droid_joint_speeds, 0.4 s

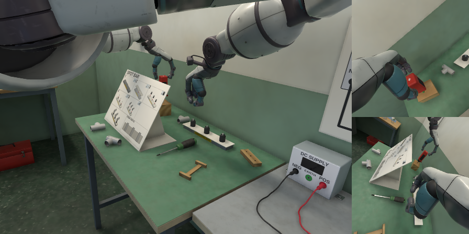R joints 124 51 -125 114 81 -30 17, 651 -133 215, 0 0 -100, 64 77 0, 6, tips 24 40 134, 26 77 136, 9 54 92. L joints 90 27 -61 47 79 -61 -23, 982 229 227, 0 0 -100, -82 58 0, 62, tips 21 -17 153, 30 -99 154, 6 -99 154. Torso joints 523. Base. Camera -121 -499 496, 81 46 -37, 51 -86 4

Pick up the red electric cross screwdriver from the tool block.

[0.00, 0.00, 0.00, 0.00, 0.00, 0.00, 0.00, 0.95, 0.000, 0.000, 0.000, 0.000, 0.000, 0.000, 0.000, 0.000, 0.000, -0.07, -0.04, -0.05, -0.09, 0.04, 0.12, -0.08, 0.48, 0.000, 0.000, 0.000, 0.000, 0.000, 0.000, 0.000, 0.000, 0.000, 0.000, 0.000, 0.000, 0.000]
